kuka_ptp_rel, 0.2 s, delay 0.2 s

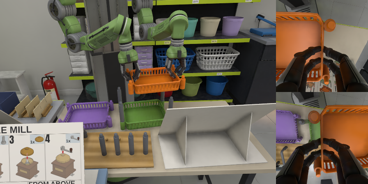R joints -37 -34 46 104 130 141 88, 304 -9 236, 4 12 -99, 25 96 12, 0, tips 18 -4 146, 18 8 146, -18 7 146, -18 -5 145. L joints 1 -37 53 97 118 149 12, 360 205 238, 1 0 -100, 26 97 1, 0, tips 18 4 146, 18 -8 146, -18 -8 146, -18 4 145. Torso joints 826. Base. Camera 1055 -283 613, -80 33 -50, 39 92 -3

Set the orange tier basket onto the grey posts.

R: PTP_REL {A1 1.34, A2 -2.17, A3 -2.84, A4 3.27, A5 2.56, A6 -3.32, A7 0.86}
L: PTP_REL {A1 -3.35, A2 -0.07, A3 -3.62, A4 2.87, A5 1.49, A6 -1.84, A7 4.85}
L: GRIP(0.3)
